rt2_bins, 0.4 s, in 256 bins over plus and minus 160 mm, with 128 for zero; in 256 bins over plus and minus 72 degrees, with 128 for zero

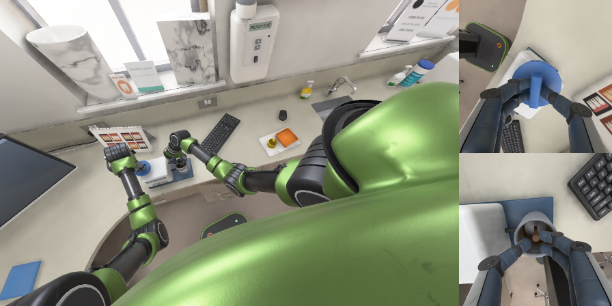R 559 66 117, 0 -1 -100, -16 -99 1, 13, tips 0 -16 145, 12 14 146, -12 14 146. L 592 257 188, -5 -2 -100, 92 38 -5, 11, tips 0 14 145, 12 -14 146, -12 -14 146. Base. Head -27 62. Camera 92 -28 949, 41 -21 -89, -45 -89 0

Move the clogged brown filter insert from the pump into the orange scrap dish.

0 128 128 121 128 128 128 229 128 128 128 128 128 128 128 128 128 128 128 128 128 128 128 255 128 128 128 128 128 128 128 128 128 128 128 128 128 128
